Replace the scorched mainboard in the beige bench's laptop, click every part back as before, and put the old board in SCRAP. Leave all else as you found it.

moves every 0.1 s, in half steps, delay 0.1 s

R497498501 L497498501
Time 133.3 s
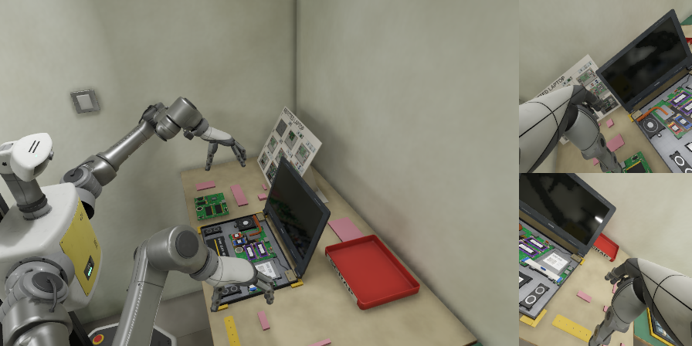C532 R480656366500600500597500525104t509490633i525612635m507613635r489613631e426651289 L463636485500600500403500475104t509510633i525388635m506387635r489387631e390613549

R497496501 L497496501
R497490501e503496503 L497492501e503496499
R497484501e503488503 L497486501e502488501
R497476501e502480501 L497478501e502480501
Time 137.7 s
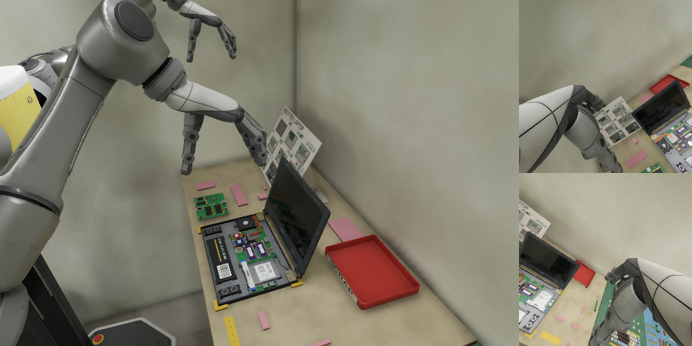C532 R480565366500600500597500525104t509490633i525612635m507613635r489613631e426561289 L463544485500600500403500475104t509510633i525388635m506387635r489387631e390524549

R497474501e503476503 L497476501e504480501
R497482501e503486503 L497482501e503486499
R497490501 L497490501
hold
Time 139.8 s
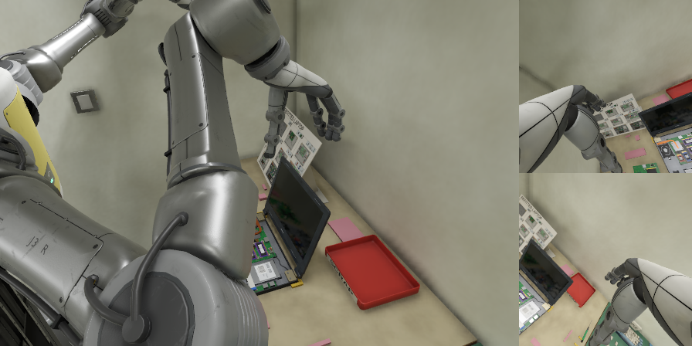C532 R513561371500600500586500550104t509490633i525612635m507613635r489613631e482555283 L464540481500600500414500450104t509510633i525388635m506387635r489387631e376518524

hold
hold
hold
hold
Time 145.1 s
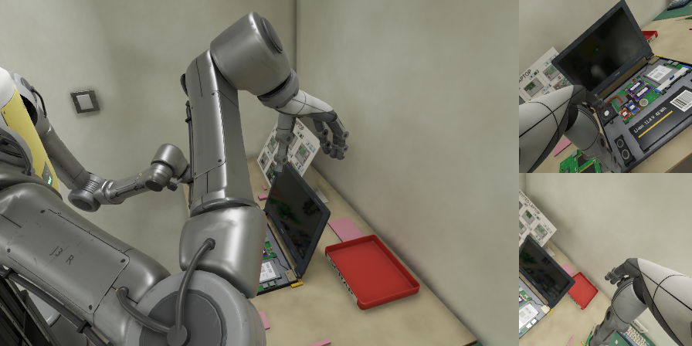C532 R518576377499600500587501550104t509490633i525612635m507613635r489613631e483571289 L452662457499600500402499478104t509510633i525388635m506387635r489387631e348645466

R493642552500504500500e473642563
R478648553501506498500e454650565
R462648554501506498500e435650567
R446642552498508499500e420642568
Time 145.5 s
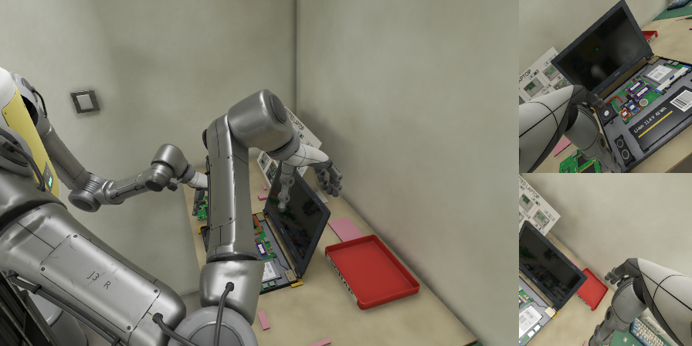C532 R517609389498600501589501546104t509490633i525612635m507613635r489613631e474607304 L452662457499600500402499478104t509510633i525388635m506387635r489387631e348645466

R433630550498508499500e407630568
R424614545498508499500e399616565
R422596542498508499500e399598559 L497500500
R424576535498508499500e404578556
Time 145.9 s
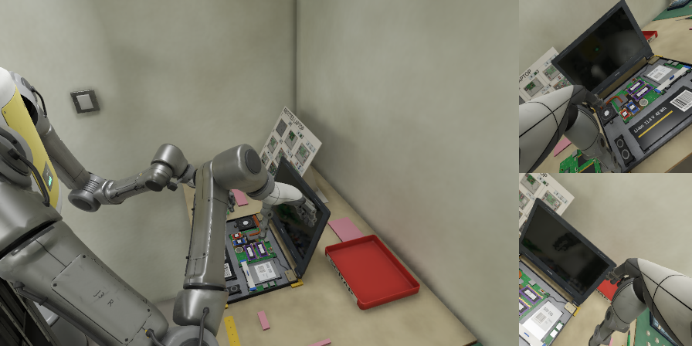C532 R506633398498600501591501542104t509490633i525612635m507613635r489613631e459627315 L452662457499600500402499478104t509510633i525388635m506387635r489387631e348645466

R433556530498506499500e415558547
R443540523498506499500e430542537
R459526515e450528527
R474514508500502500500e470516517
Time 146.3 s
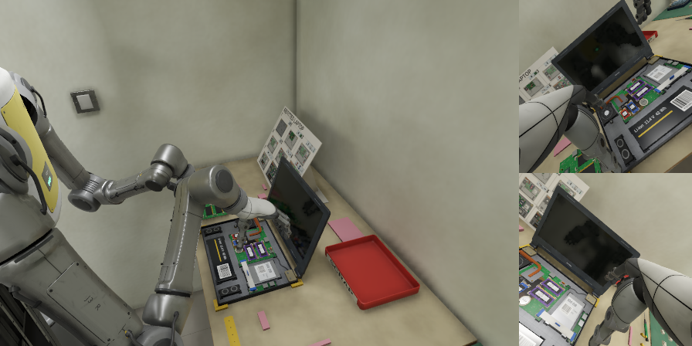C532 R492646404499600500593501537104t509490633i525612635m507613635r489613631e441640325 L452663457499600500402499478104t509510633i525388635m506387635r489387631e348645466

hold
hold
hold
hold
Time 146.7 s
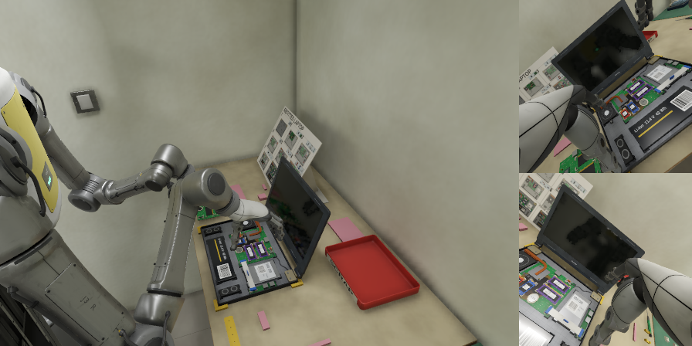C532 R489648406499600500593501536104t509490633i525612635m507613635r489613631e437642327 L452663457499600500402499478104t509510633i525388635m506387635r489387631e348645466

hold
R497496498
hold
hold
hold
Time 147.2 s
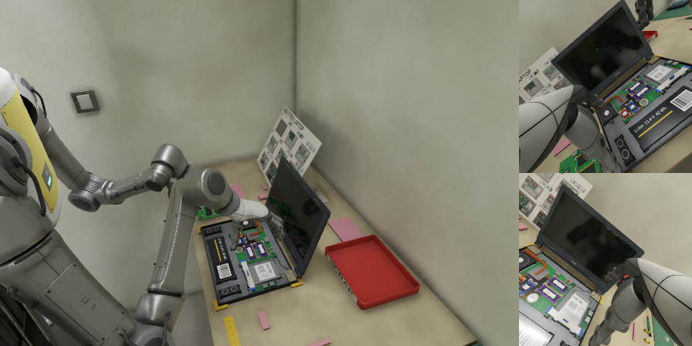C532 R489647405499600500593501536104t509490633i525612635m507613635r489613631e437642327 L452663457499600500402499478104t509510633i525388635m506387635r489387631e348645466

E497507
E489530
E477562
E466591
E461605
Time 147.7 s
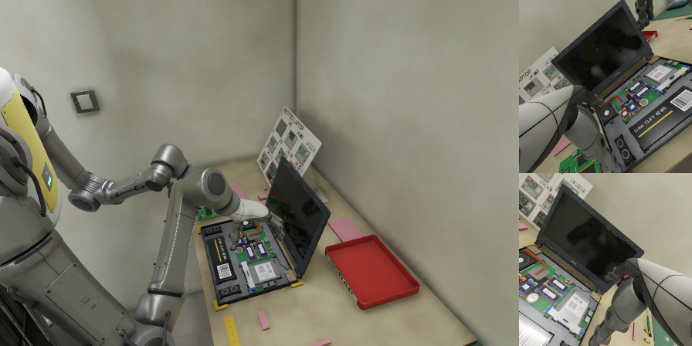C532 R489647405499600500593501536104t509490633i525612635m507613635r489613631e437642326 L452663457499600500402499478104t509510633i525388635m506387635r489387631e348645466

E464597
E474569
hold
hold
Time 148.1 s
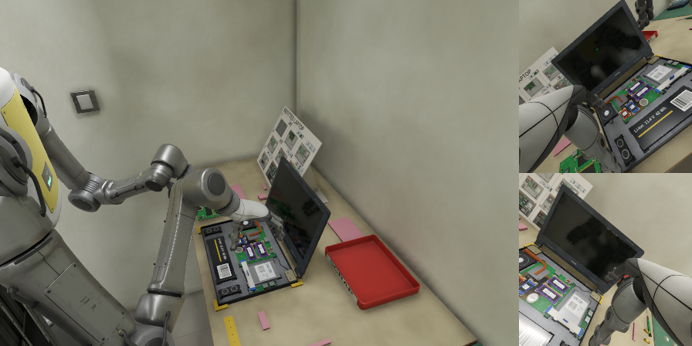C532 R489647405499600500593501536104t509490633i525612635m507613635r489613631e437642327 L452663457499600500402499478104t509510633i525388635m506387635r489387631e348645466

hold
hold
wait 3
Li499500500m500503500
Li497500500m499521497r499514501
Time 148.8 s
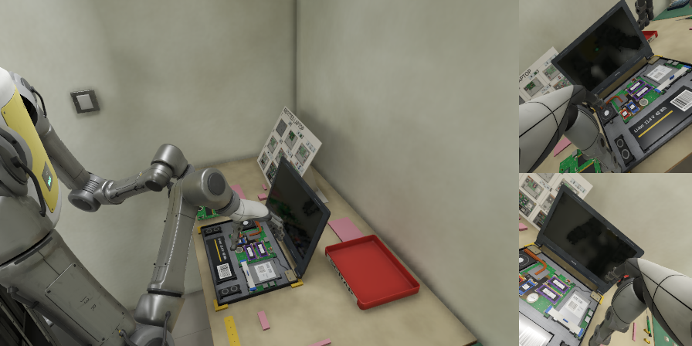C532 R489647405499600500593501536104t509490633i525612635m507613635r489613631e437642327 L452663457499600500402499478104t509510633i525388635m506387635r489387631e348645466

Li494500500m499551481r498542493
Li493500500m500558455r500564464
Lm501539452r501550446
Lm501514467r502524455
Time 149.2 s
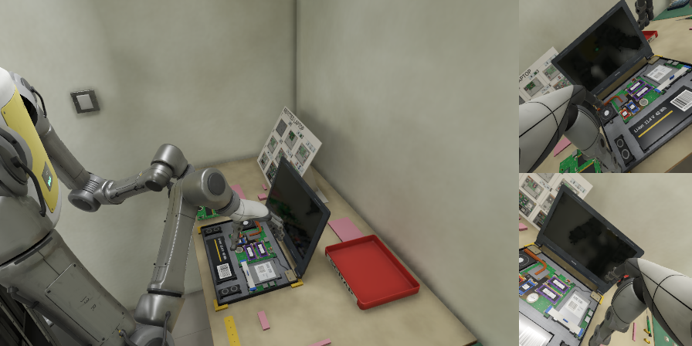C532 R489647405499600500593501536104t509490633i525612635m507613635r489613631e437642327 L452663457499600500402499478077t509510633i518388634m505447602r488446609e348645466

Lr501505479
Lm500500496r501501493
Lr500500494
Ri499500500m500497500
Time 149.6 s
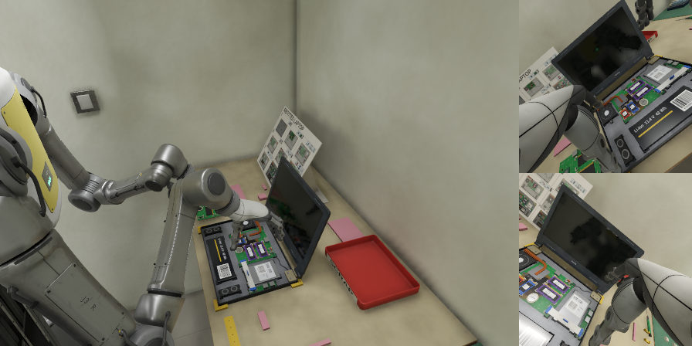C532 R489647405499600500593501536104t509490633i525612635m507613635r489613631e437642327 L452663457499600500402499478073t509510633i517389635m506453581r489457575e348645466

Ri497500500m499479497r499486501
Ri494500500m499449481r499458493
Ri493500500m500442455r500436464
Rm501461452r501450446
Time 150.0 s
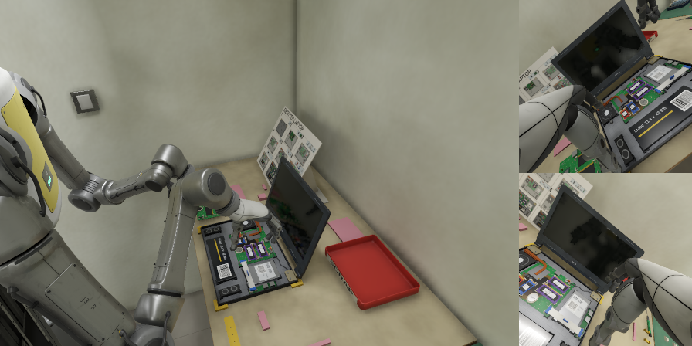C532 R489647405499600500593501536086t509490633i520612635m506572624r488581628e437642327 L452663457499600500402499478073t509510633i517389635m506453580r489457571e348645466

Rm501486467r502476455
hold
Rm500500496r501499493
Rt500503501i499499500r500500494 Lt500497501i499501500
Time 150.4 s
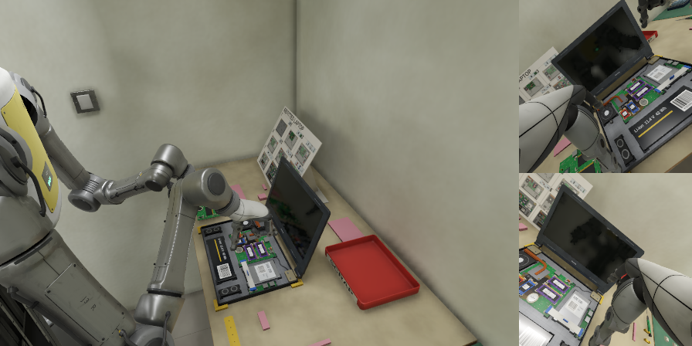C532 R489647405499600500593501536073t509490633i517611635m506547581r489543576e437642327 L452663457499600500402499478073t509510633i517389635m506453580r489457571e348645466

Rt501506501i499496501r500501496 L499500497500506500500t501494501i499504501
Rt502509500i500493500 L500504496500514500500t502491500i500507500
Rt502510500i500493500 L500510491500524500500t502490500i500507500
Rt501510500i500493499 L501514489500532500500t501490500i500507499
